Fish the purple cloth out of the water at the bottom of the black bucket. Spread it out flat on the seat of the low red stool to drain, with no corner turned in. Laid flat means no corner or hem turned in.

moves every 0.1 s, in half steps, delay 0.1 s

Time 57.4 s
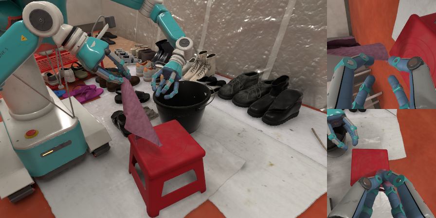C535 R472558374569571514483535408000t500497624i508500625m500509626r491500627e377557348 L494590408455547424456562564036t500524623i525500623m500475623r475500623e484533503

R500498503 L501502501
hold
hold
hold
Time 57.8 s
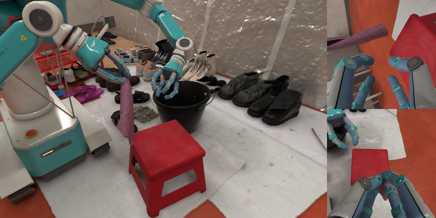C535 R472558374569571514483535408000t500498624i508500625m500509626r491500627e377557348 L495590408455547424456562564036t500524623i525500623m500475623r475500623e484533503

hold
hold
R501500501
hold
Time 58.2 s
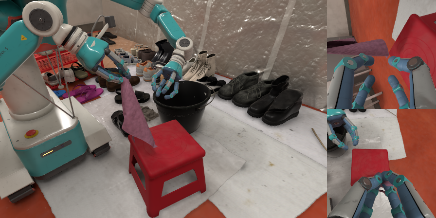C535 R472558374569571514483535408000t500498624i508500625m500509626r491500627e377557348 L495590408455547424456562564036t500524623i525500623m500475623r475500623e484533503

hold
hold
hold
hold
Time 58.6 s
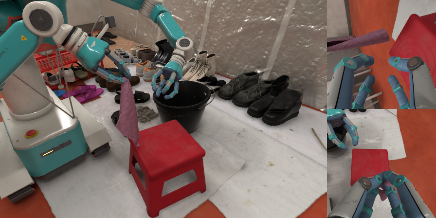C535 R473558374569571514483535408000t500498624i508500625m500509626r491500627e377557348 L495590408455547424456562564036t500524623i525500623m500475623r475500623e484533503

hold
hold
hold
hold
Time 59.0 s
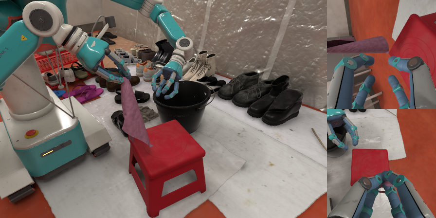C535 R473558374569571514483535408000t500498624i508500625m500509626r491500627e377557348 L495590408455547424456562564036t500524623i525500623m500475623r475500623e484533503

hold
hold
hold
hold
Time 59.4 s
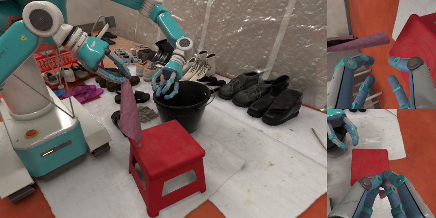C535 R473558374569571514483535408000t500497624i508500625m500509626r491500627e377557348 L495590408455547424456562564036t500524623i525500623m500475623r475500623e484533503

hold
hold
hold
hold
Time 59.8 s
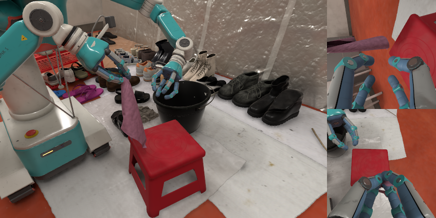C535 R473558374569571514483535408000t500497624i508500625m500509626r491500627e377557348 L495590408455547424456562564036t500524623i525500623m500475623r475500623e484533503

hold
hold
hold
hold
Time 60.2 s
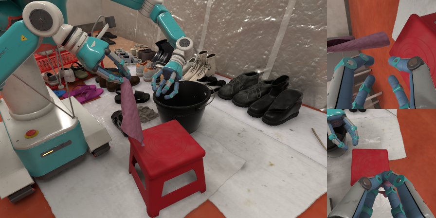C535 R473558374569571514483535408000t500498624i508500625m500509626r491500627e377557348 L495590408455547424456562564036t500524623i525500623m500475623r475500623e484533503

hold
hold
hold
hold
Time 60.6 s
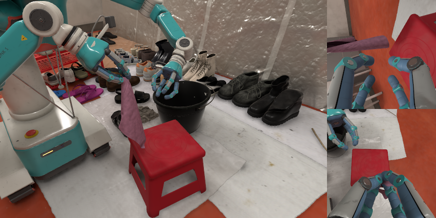C535 R473558374569571514483535408000t500498624i508500625m500509626r491500627e377557348 L495590408455547424456562564036t500524623i525500623m500475623r475500623e484533503

hold
hold
hold
hold
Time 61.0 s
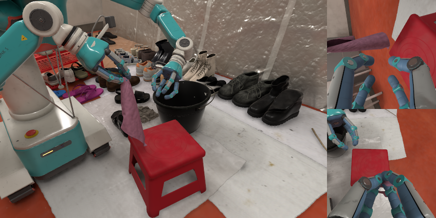C535 R473558374569571514483535408000t500497624i508500625m500509626r491500627e377557348 L495590408455547424456562564036t500524623i525500623m500475623r475500623e484533503

hold
hold
hold
hold
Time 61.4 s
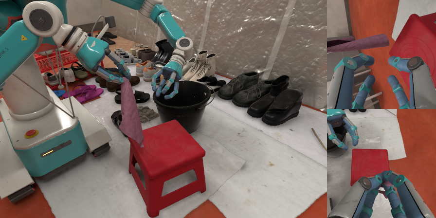C535 R473558374569571514483535408000t500497624i508500625m500509626r491500627e377557348 L495590408455547424456562564036t500524623i525500623m500475623r475500623e484533503

hold
hold
hold
hold
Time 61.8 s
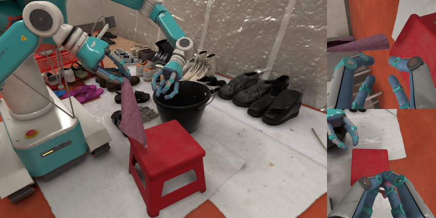C535 R473558374569571514483535408000t500497624i508500625m500509626r491500627e377557348 L495590408455547424456562564036t500524623i525500623m500475623r475500623e484533503

hold
hold
hold
hold
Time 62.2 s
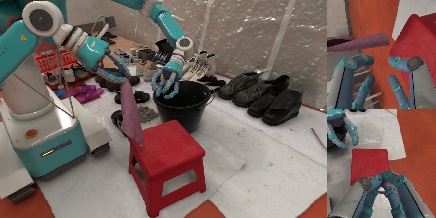C535 R473558374569571514483535408000t500498624i508500625m500509626r491500627e377557348 L495590408455547424456562564036t500524623i525500623m500475623r475500623e484533503

hold
hold
hold
hold
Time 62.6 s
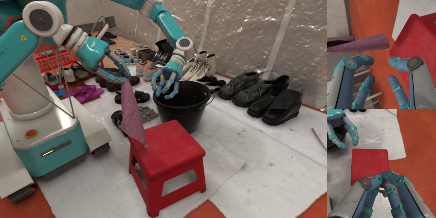C535 R473558374569571514483535408000t500498624i508500625m500509626r491500627e377557348 L495590408455547424456562564036t500524623i525500623m500475623r475500623e484533503

hold
hold
hold
hold
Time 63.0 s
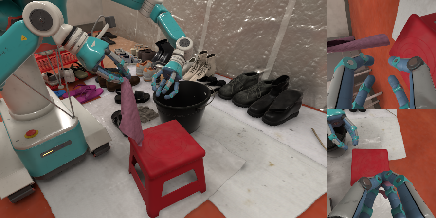C535 R473558374569571514483535408000t500497624i508500625m500509626r491500627e377557348 L495590408455547424456562564036t500524623i525500623m500475623r475500623e484533503

hold
hold
hold
hold
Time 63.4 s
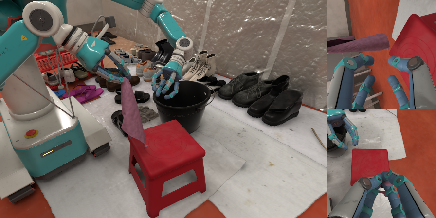C535 R473558374569571514483535408000t500497624i508500625m500509626r491500627e377557348 L495590408455547424456562564036t500524623i525500623m500475623r475500623e484533503

hold
hold
hold
hold
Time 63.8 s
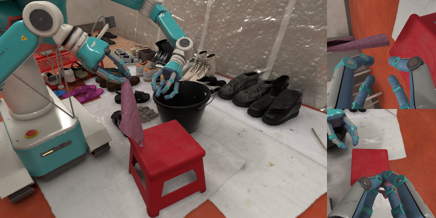C535 R473558374569571514483535408000t500497624i508500625m500509626r491500627e377557348 L495590408455547424456562564036t500524623i525500623m500475623r475500623e484533503

hold
hold
hold
hold
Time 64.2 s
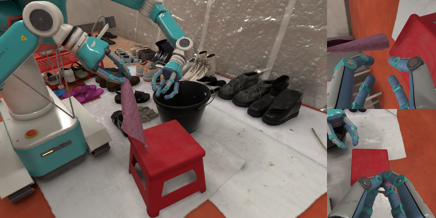C535 R473558374569571514483535408000t500497624i508500625m500509626r491500627e377557348 L495590408455547424456562564036t500524623i525500623m500475623r475500623e484533503

hold
hold
hold
hold
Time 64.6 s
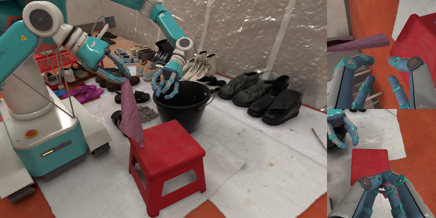C535 R473558374569571514483535408000t500497624i508500625m500509626r491500627e377557348 L495590408455547424456562564036t500524623i525500623m500475623r475500623e484533503

hold
hold
hold
hold
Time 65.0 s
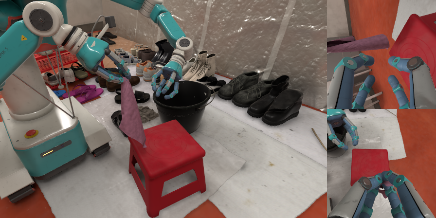C535 R473558374569571514483535408000t500497624i508500625m500509626r491500627e377557348 L495590408455547424456562564036t500524623i525500623m500475623r475500623e484533503

hold
hold
hold
hold
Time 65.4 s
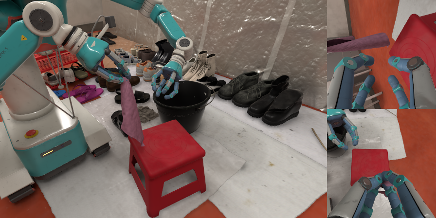C535 R473558374569571514483535408000t500497624i508500625m500509626r491500627e377557348 L495590408455547424456562564036t500524623i525500623m500475623r475500623e484533503

hold
hold
hold
hold
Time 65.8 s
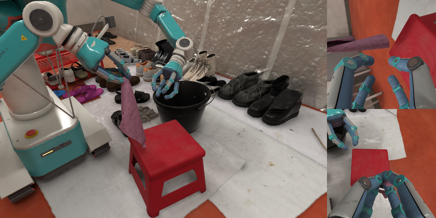C535 R473558374569571514483535408000t500497624i508500625m500509626r491500627e377557348 L495590408455547424456562564036t500524623i525500623m500475623r475500623e484533503

hold
hold
hold
hold
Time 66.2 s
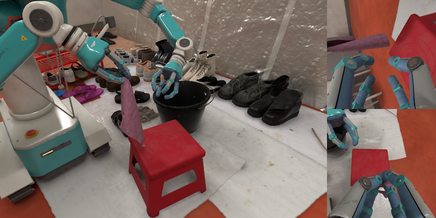C535 R473558374569571514483535408000t500498624i508500625m500509626r491500627e377557348 L495590408455547424456562564036t500524623i525500623m500475623r475500623e484533503

hold
hold
hold
hold
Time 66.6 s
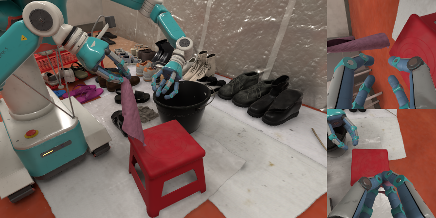C535 R473558374569571514483535408000t500498624i508500625m500509626r491500627e377557348 L495590408455547424456562564036t500524623i525500623m500475623r475500623e484533503

hold
hold
hold
hold
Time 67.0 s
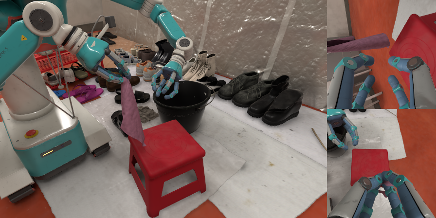C535 R473558374569571514483535408000t500498624i508500625m500509626r491500627e377557348 L495590408455547424456562564036t500524623i525500623m500475623r475500623e484533503

hold
hold
hold
hold
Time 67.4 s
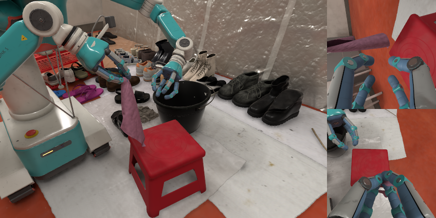C535 R473558374569571514483535408000t500498624i508500625m500509626r491500627e377557348 L495590408455547424456562564036t500524623i525500623m500475623r475500623e484533503

hold
hold
hold
hold
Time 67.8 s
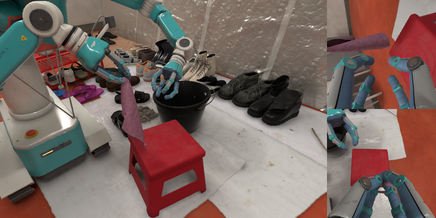C535 R473558374569571514483535408000t500498624i508500625m500509626r491500627e377557348 L495590408455547424456562564036t500524623i525500623m500475623r475500623e484533503

hold
hold
hold
hold
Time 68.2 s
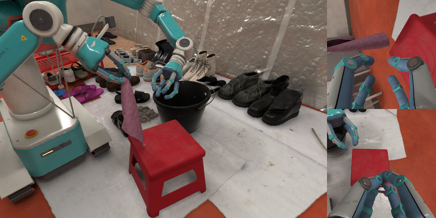C535 R473558374569571514483535408000t500498624i508500625m500509626r491500627e377557348 L495590408455547424456562564036t500524623i525500623m500475623r475500623e484533503

hold
hold
hold
L493502499497492500500
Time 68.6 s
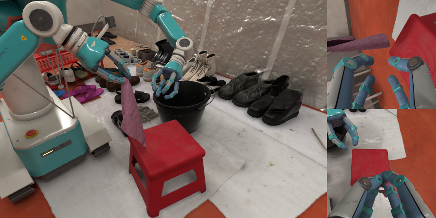C535 R473558374569571514483535408000t500498624i508500625m500509626r491500627e377557348 L495590408455547424456562564036t500524623i525500623m500475623r475500623e484533503

L482502496494482500500
L472504494492472500500
L466506491492466500500
L465506490490464499500e462508535
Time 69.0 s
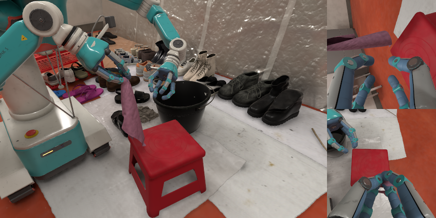C535 R473558374569571514483535408000t500498624i508500625m500509626r491500627e377557348 L491591407465544417448564556036t500524623i525500623m500475623r475500623e480534508

L463506491490464499500
L462506493492462500500
L463504491490462499500
L463506491490464499500
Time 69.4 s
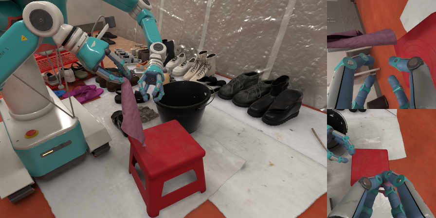C535 R473558374569571514483535408000t500498624i508500625m500509626r491500627e377557348 L484591404490538408435568535036t500524623i525500623m500475623r475500623e470538515

L463506491489464500500
L462506490489464500500
L462506490492464500500
L460506488492464500500
